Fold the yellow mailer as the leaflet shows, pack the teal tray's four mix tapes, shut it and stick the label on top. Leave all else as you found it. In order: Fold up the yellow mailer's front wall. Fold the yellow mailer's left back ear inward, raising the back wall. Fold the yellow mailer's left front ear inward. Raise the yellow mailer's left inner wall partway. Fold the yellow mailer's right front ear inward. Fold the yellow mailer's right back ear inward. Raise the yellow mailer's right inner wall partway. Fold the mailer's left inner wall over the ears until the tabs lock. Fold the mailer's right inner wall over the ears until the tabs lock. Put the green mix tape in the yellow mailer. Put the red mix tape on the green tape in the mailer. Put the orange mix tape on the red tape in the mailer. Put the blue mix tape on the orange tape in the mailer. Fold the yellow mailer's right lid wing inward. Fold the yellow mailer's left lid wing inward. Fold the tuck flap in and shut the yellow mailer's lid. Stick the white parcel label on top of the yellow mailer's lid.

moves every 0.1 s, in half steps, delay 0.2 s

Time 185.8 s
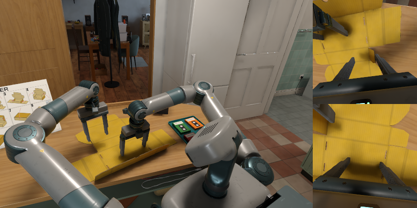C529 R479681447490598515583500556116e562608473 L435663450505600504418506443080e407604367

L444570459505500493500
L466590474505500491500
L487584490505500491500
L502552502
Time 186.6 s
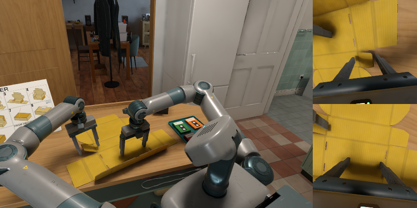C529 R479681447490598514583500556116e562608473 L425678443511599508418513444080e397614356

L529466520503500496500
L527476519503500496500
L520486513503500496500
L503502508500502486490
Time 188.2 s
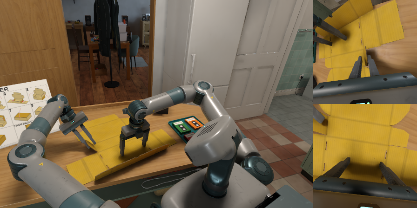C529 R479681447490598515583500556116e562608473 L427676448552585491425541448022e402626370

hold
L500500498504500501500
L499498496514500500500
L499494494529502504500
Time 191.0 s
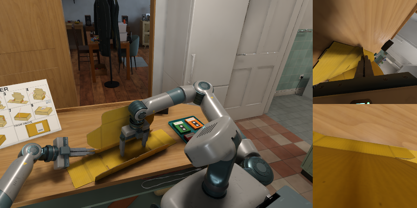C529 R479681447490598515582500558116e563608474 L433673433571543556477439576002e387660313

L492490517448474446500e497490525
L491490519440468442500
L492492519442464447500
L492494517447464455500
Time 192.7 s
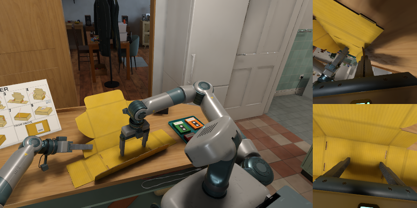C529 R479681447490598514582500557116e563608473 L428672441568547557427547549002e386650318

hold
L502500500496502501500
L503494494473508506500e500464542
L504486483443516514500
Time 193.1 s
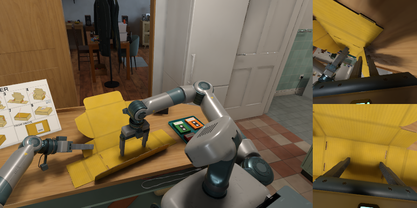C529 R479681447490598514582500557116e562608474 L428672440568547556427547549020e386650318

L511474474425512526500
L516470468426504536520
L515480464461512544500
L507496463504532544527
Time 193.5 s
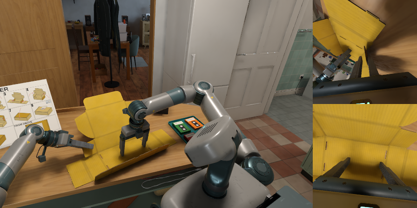C529 R479681447490598514582500557116e563608474 L429670438568562539427553543020e386642328

L501512464536554542500
L499518466551564537500
L502518467555568537500e493518450
L504518469553566537500
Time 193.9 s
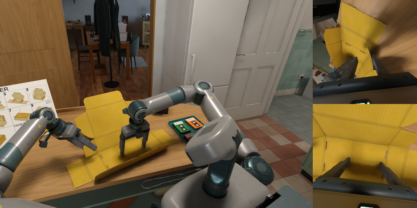C529 R479681447490598514582500557116e562608473 L430668432554580525421538548056e387633333

L519508479531550536500
L537496489507528535500
L561492500493508537500
L574496508491498540500
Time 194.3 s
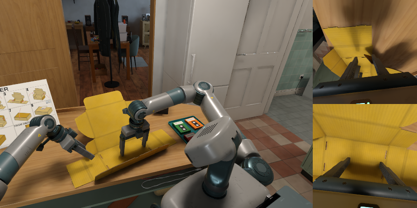C529 R479681447490598514582500557116e563608473 L431672427547583531441503580056e386636325

L568506523501494534500
L554514541509494525496
L534520558516494516500
L519526566515496510484
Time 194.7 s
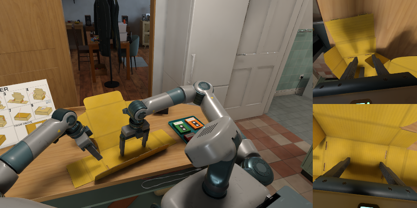C529 R479681447490598514582500557116e562608473 L439671427531591527444494582056e388629334

L507526566513498506500
L498524561509498505480e507506535
L496520547e506506529
L496518533502500502484
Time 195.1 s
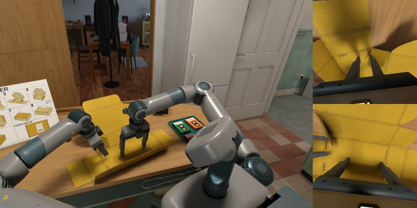C529 R479681447490598514582500557116e562608473 L445675438520591536442482579036e390629341

L498512518
L501504504
L514486466491502493500
L524470424480504487500
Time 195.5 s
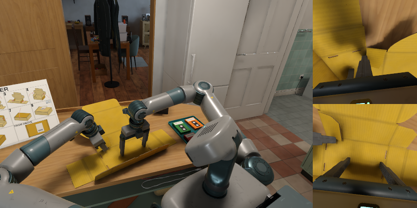C529 R479681447490598514582500557116e562608473 L445678444519590538442479579000e391630345

L513466389474506483500
L491470374474506483500
L461484372480504487500
L441494377e485510385
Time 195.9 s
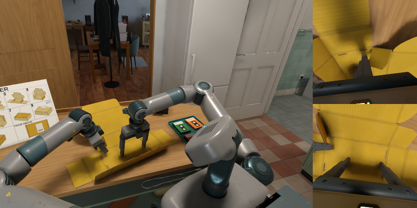C529 R479681447490598514582500557116e562608473 L447675435525592530443489581000e390629342

L435502380493502495500e487516371
L444506380e495514370
L469506375
L499508371
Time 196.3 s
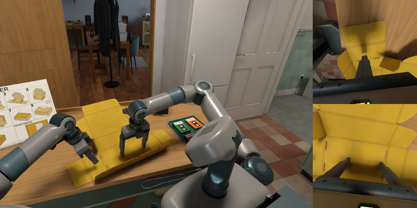C529 R479681447490598514582500557116e562608474 L438673415530593522444499583000e387630323

L533506383500500498500
L557504401501500496500
L567502445505500489500
L567500489508502485500
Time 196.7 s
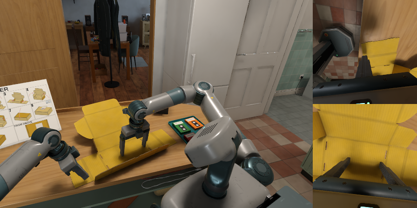C529 R479681447490598514582500557116e563608474 L435674394531592522444499583000e387633302

L546496540508502485500
L524492575506502487500
L507488600501500496500e486486595
L502488609497500504500e490474618
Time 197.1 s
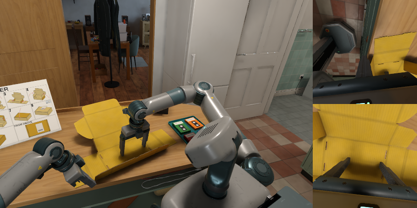C529 R479681447490598515582500557116e563608474 L445674389537589526444499583000e388635296

L507490610492500513500
L514496607490500515500
L535504594492498513500
L553512578495498511500
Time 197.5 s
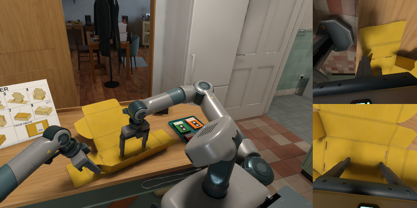C529 R479681447490598514582500557116e562608474 L446673405537590524445500583000e386632314

L575524544
L585532515e510496557
L568530497
hold
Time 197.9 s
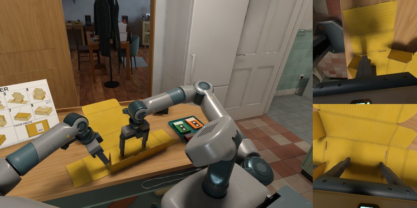C529 R479681447490598514582500557116e562608473 L454674418531593521444500583000e388628334

L516506498
hold
hold
hold
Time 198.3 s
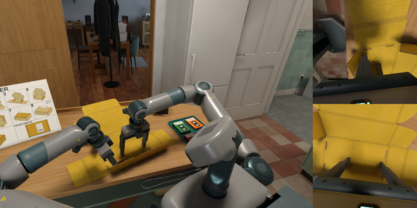C529 R479681447490598514582500557116e562608473 L462678418530593521444499583000e389628338

hold
hold
L502500502
L504502501
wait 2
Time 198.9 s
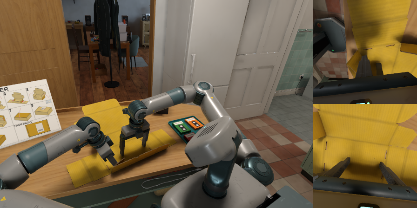C529 R479681447490598514582500557116e562608473 L462678418531593521444499583000e389628338

hold
L461476523
L421452541500502500500
L388440537501510504500
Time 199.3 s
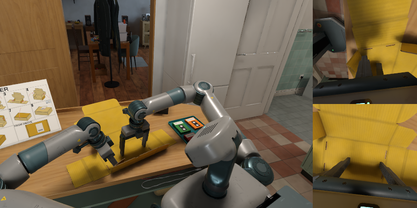C529 R479681447490598514582500557116e562608473 L462678418531593521444500583000e389628339

L385446513501524510500
L399464485505548520500e497490478
L417478469506570527510e498490482
L432488459508584533509e500488488
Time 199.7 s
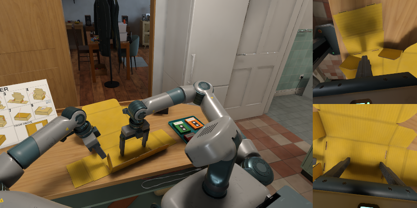C529 R479681447490598514582500557116e562608473 L448671423530593520448499585000e389627337

L438492458507592535528
L444500459507594533500
L447508463506596529533
L453520466505596526500
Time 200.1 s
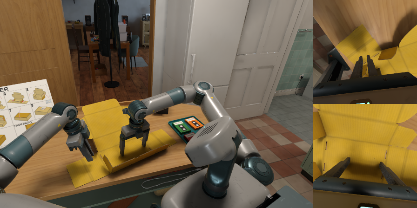C529 R479681447490598514582500557116e562608473 L433668417520597512496488599028e389625334

L458528469505598522514
L460534473505598520500e496518486
L464540475502592518508
L471546482502574514500
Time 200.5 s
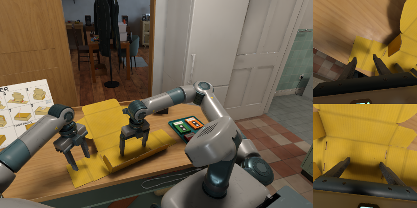C529 R479681447490598514582500557116e562608473 L426670412512599508544487589063e388628331

L482550488501550510507
L493546495501528504500
L500534500
L506518503
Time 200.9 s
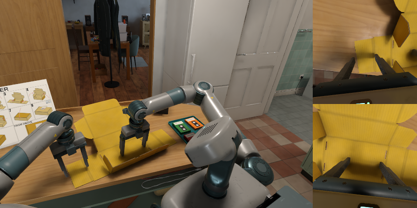C529 R479681447490598514582500557116e562608473 L421678408507600505581491558078e387632328

L513508508
L518506512
L522506515
L520504513
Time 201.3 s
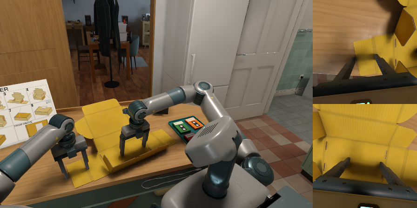C529 R479681447490598515582500557116e562608474 L421681408506600505583493555079e387633328

L515504510
hold
hold
R500522500 L511498507
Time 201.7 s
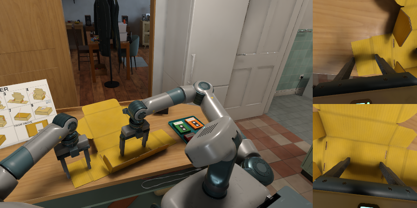C529 R479681447490598514582500557116e562608474 L422681409505600504583494556080e387633331

R500522498 L513490508
L515476510
L520464511
R500522498 L524452515
L531446520
L538446525
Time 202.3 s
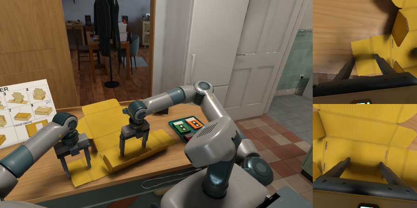C529 R479681447490598514582500557116e563608474 L423679409505600503583494556081e387632332

L544450528e510468533
L548458530e511472535
R500522500 L551466532
R502522500 L551474532
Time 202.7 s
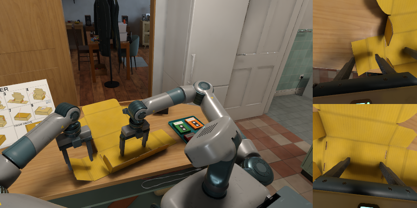C529 R479681447490598515582500557116e563608474 L426670412504600503583495556080e389627337

L544480528
R504522501 L524478515
L495476495
L462486471
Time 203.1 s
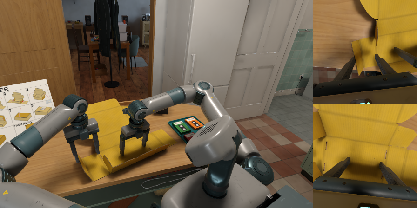C529 R479681447490598515582500557116e562608474 L432664416504600504583494555079e391623343

L438510456
L438556456503500496500
L453594466505500493500e480560426
L478598483505500493500e484558442
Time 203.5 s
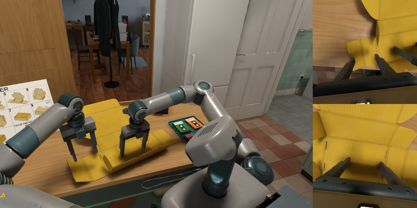C529 R479681447490598515582500557116e562608473 L429662413507600505583492555078e390623338

L496576497503500494500e492540471
L511534507
L520498513502500498500
L526474517502500498500
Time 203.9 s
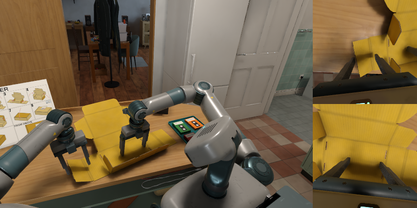C529 R479681447490598515582500557116e563608474 L423676409510599507582487555078e387632328

L529462520504500497500
L533464522503500496500
L531468522503500496500
L524480517503500494500
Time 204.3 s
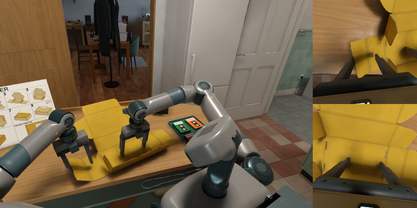C529 R479681447490598515582500557116e563608474 L426675411512599508582485555079e387631331

L515492510503500494491
L500508500503500494500
L489518491503500496475
L487522492
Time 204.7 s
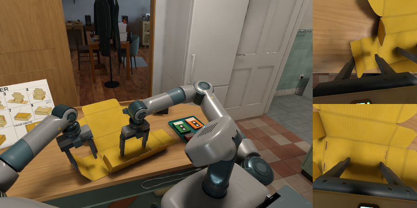C529 R479681447490598515582500557116e562608473 L430671414514598510582483555078e388630333

L493518495
L500512500
hold
hold
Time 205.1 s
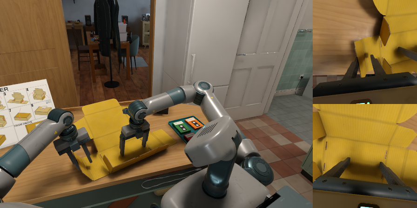C529 R479681447490598515582500557116e563608474 L428674413517598512581480554044e387633330

L504500501500500500480
hold
hold
hold
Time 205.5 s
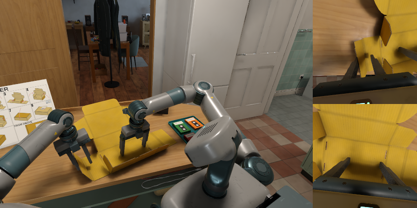C529 R479681447490598515582500557116e563608474 L428674413517598512581480555033e387633330

hold
L502500500500500500475
hold
hold
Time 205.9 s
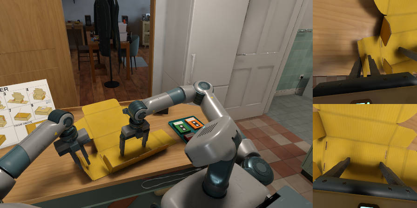C529 R479681447490598515582500557116e563608474 L428675413517598512581480555025e387633330

hold
L502496502
L504486501
L504472503
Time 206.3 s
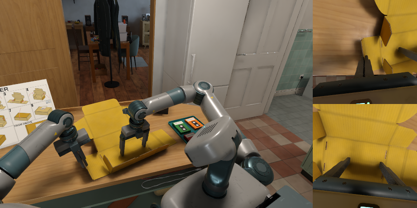C529 R479681447490598515582500557116e563608474 L428675413517598512581479555002e387633330

L511458507
L515450510e507468521
L524444517499502504500
L533444522497502506500
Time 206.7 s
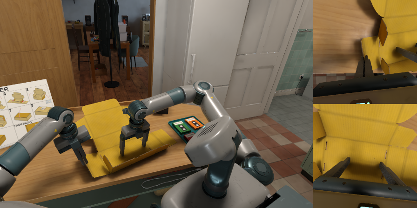C529 R479681447490598515582500557116e563608474 L429671413517598512581479555002e387632331

L542446529493502511500
L549454532492502513500
L551464534492502513500
L551474532492502513500e532450572
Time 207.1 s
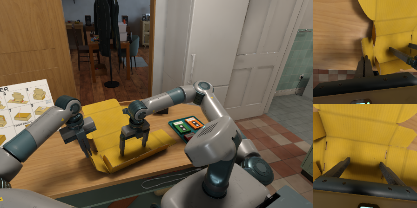C529 R479681447490598515582500557116e563608473 L434662417513599509581484556002e390625338

L546482530492502513500e532446558
L540490525493502511500e531450548
L526494517
L515498508
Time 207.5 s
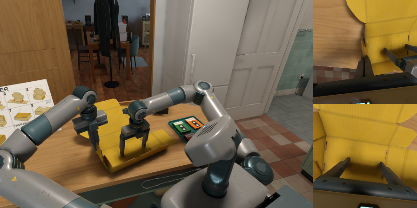C529 R479681447490598515582500557116e562608474 L442657422505600503582494557002e395616350

hold
hold
L493502493505502495500
L480504485509502489500
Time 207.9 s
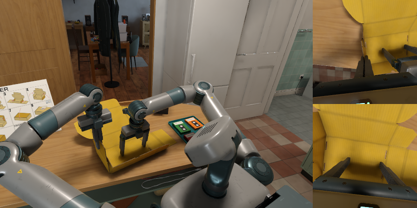C529 R479681447490598514582500557116e562608473 L444657424503600502582497557002e398612354

L464510473514502482500
L453516466519502475500
L451522462524502467500
L453524466527502462500
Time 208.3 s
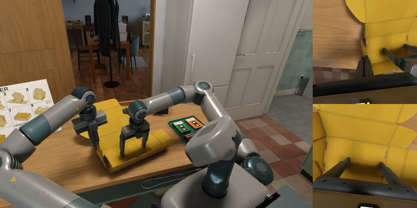C529 R479681447490598515582500557116e562608473 L440658421509599506582489556002e395615349

L464520473522502469500
R502518502 L475510481513502480500
R504496501 L480480485507502491500
R504466501e503478494 L478450485502502498526e502482484
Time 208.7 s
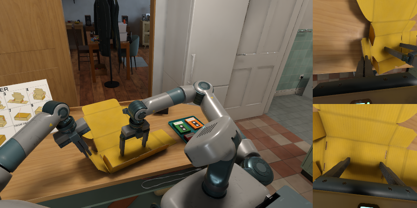C529 R479681447490598515582500557116e563608473 L433662416529594520578465553002e388627329

R506428501e508458487 L473420479499502504500
R508396501502502500494e509442481 L481406482493502509525
R514376500498508500500e519438479 L524416511489500524500
R529382508492518501493 L568434543487498536506
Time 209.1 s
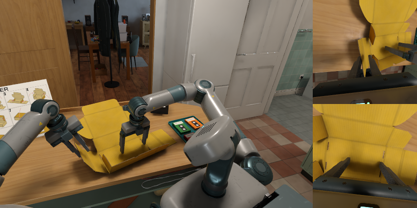C529 R479675448490599514582501557116e564606473 L428655414530593521577463552032e387627324

R559414520482538502500 L600458569486498546500
R589446532473558506489 L613478578488498546529e565410655
R610472536467574508500 L613510578493498539500e565434641
R616482537463580509483 L611542574500498530526e561462627
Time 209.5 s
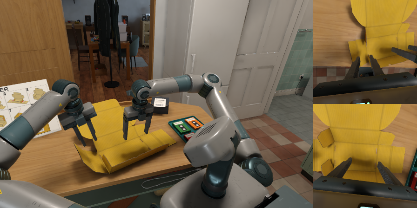C529 R484657449490599510589504546091e569596470 L438644420512598515582482554052e392614339

R615488533461584507500 L602570569503498522500e554492614
R613492531460584505483 L591590562504498518511e548512604
R607502518462584505500 L567610546e531532579
R604512506464584503482 L540624527503500506512e509554551
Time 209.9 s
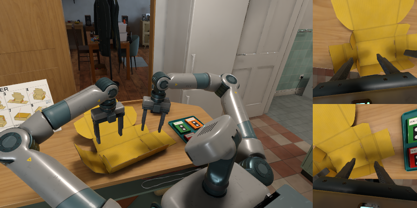C529 R503654455486599494599514500060e592598475 L456651432494599513583498556104e403605361

R600522493466586501500 L517620510
R595526485466586501487 L504606501
R593528484468586500500e632538476 L500584498
R589526486468580500487e627538471 L500568498
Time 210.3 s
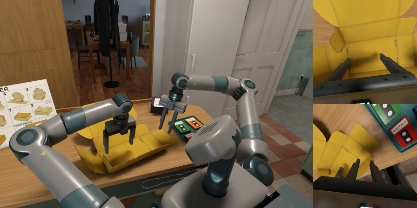C529 R520657457477596483586511450027e616604475 L463671437490598514583500556116e407611371

R565520489478558499500 L502552498
R535510493488532500487 L501540496
R510502497496510499500 L499528496
hold
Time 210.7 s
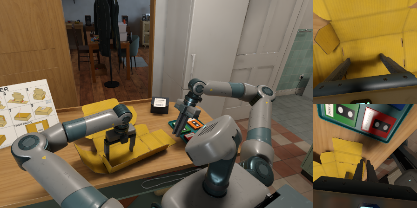C529 R534661454469593479558501419000e637610471 L463681437490598515583500556116e405619372

hold
hold
hold
hold
